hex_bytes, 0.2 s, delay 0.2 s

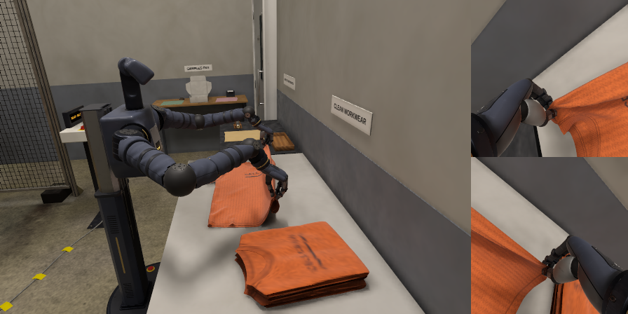R 129 547 1013, -4 100 0, 100 4 6, 1, tips 15 34 125, 22 50 126, 5 51 126, -12 47 122, -28 49 109. L 153 563 1634, -4 100 0, -100 -4 -6, 1, tips 16 -37 124, 20 -55 125, 5 -51 127, -12 -47 122, -27 -49 109. Base. Camera 1499, -2 36 93, 100 5 0

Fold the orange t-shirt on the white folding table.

7F873073F8337F6804FFF8008008008008008008008008008008008008008008008038D972A7D1809800FF2800800800800800800800800800800800800800800800800800800
